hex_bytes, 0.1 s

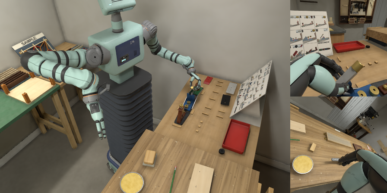R -209 661 615, 1 100 0, 29 0 -96, 81, tips 13 -10 103, 18 89 104, 3 90 105. L 302 956 1242, -33 71 -63, -89 0 46, 15, tips 13 -25 104, 19 -52 105, 5 -52 105. Base. Camera 1081, -3 63 77, 100 5 0

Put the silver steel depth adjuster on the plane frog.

8008008008008008000008008008008008008008008008007E38277FF80E81480DFFA800800800800800800800800800800800800
